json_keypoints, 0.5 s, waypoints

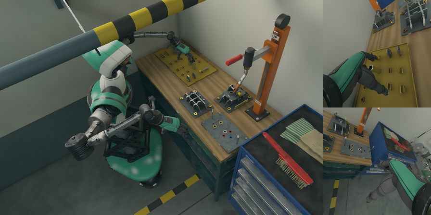R 420 -355 278, 0 0 -100, 100 0 0, 96, tips 15 -12 123, 21 106 124, 4 106 125, -13 107 122, -28 104 102. L 507 418 111, 2 1 -100, -87 49 -2, 96, tips 15 12 123, 24 -106 124, 7 -107 126, -10 -40 66, -21 -39 60. Base. Camera 503 -985 1217, -12 64 -76, 99 1 -15
{"right": {"points": [420.1, -355.0, 397.9, 362.0, -354.8, 277.9, 478.0, -354.9, 277.8], "thumb": [14.9, -12.0, 123.1], "index": [21.1, 105.6, 124.2], "middle": [3.9, 106.3, 125.3], "ring": [-12.6, 106.7, 121.6], "little": [-28.2, 104.3, 102.2]}, "left": {"points": [504.5, 417.2, 231.5, 456.6, 446.4, 110.5, 557.8, 389.7, 112.4], "thumb": [15.1, 12.4, 122.9], "index": [24.0, -105.8, 124.3], "middle": [6.6, -106.6, 125.6], "ring": [-9.9, -39.9, 65.9], "little": [-21.5, -38.8, 59.8]}, "base": [0.0, 0.0, 0.000]}

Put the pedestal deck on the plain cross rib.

{"right": {"points": [420.1, -355.0, 397.8, 362.1, -354.8, 277.9, 478.1, -354.9, 277.8]}, "left": {"points": [473.1, 615.5, 230.5, 416.5, 629.2, 110.6, 529.6, 603.2, 110.4], "thumb": [15.0, 11.7, 123.2], "index": [24.2, -105.8, 124.0], "middle": [5.8, -106.1, 124.8], "ring": [-10.0, -39.8, 65.8], "little": [-21.2, -39.3, 59.3]}, "base": [0.2, 0.0, 0.000]}
